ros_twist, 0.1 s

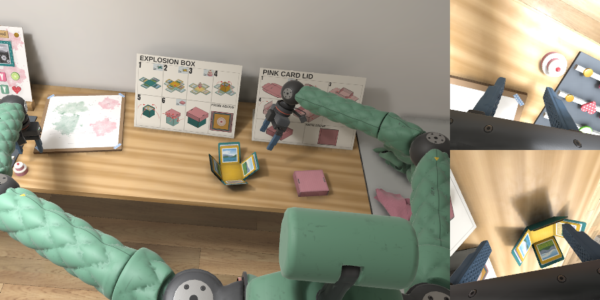R 873 37 121, -25 34 -91, -96 -17 20, 110. L 760 905 85, 0 -1 -100, -18 98 0, 60. Base. Camera -249 225 1314, 66 -2 -75, 4 -100 6

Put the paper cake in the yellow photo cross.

right_twist: {linear: {x: 0.000, y: 0.000, z: 0.000}, angular: {x: 0.00, y: 0.00, z: 0.00}}
right_gripper: {position: 0.110}
left_twist: {linear: {x: -0.049, y: 0.050, z: -0.025}, angular: {x: 0.03, y: -0.03, z: 0.98}}
left_gripper: {position: 0.056}
cmd_vel: {linear: {x: 0.000, y: 0.000}, angular: {z: 0.00}}
